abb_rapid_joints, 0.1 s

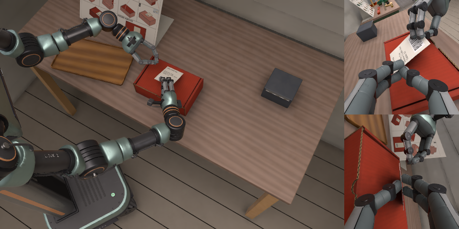R joints 23 -3 50 76 -68 -83, 578 7 907, 27 92 -28, 39 16 90, 0, tips 0 -7 145, 12 6 147, -12 7 145. L joints 13 7 73 65 -65 -12, 588 111 914, 43 -76 -49, -90 -28 -35, 0, tips 0 4 144, 12 -4 146, -12 -6 146. Torso joints 832. Base. Camera 361 -607 2030, 15 39 -91, 88 -46 -6
T_ROB_R: MoveAbsJ [22.6,-3.0,50.0,75.9,-68.1,-83.3], vmax, fine, tool0;
T_ROB_R: g_MoveTo 0.0;
T_ROB_R: Set_thumb [0.0,-6.9,145.3];
T_ROB_R: Set_index [11.5,6.2,146.8];
T_ROB_R: Set_middle [-11.5,7.3,145.4];
T_ROB_L: MoveAbsJ [13.3,6.6,73.3,65.2,-64.6,-12.4], vmax, fine, tool0;
T_ROB_L: g_MoveTo 0.0;
T_ROB_L: Set_thumb [0.0,4.0,143.6];
T_ROB_L: Set_index [11.5,-3.8,146.4];
T_ROB_L: Set_middle [-11.5,-6.3,145.8];
Set_torso [831.8];
Set_base [0.0,0.0,0.0];

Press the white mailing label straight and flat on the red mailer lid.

T_ROB_R: MoveAbsJ [22.1,-3.0,51.1,72.7,-68.3,-79.5], vmax, fine, tool0;
T_ROB_R: Set_thumb [0.0,-1.2,143.1];
T_ROB_R: Set_index [11.5,1.1,144.7];
T_ROB_R: Set_middle [-11.5,3.4,144.0];
T_ROB_L: MoveAbsJ [18.1,4.2,66.0,64.1,-65.3,-11.4], vmax, fine, tool0;
T_ROB_L: Set_thumb [0.0,3.6,143.4];
T_ROB_L: Set_index [11.5,-3.3,146.5];
T_ROB_L: Set_middle [-11.5,-5.8,145.6];
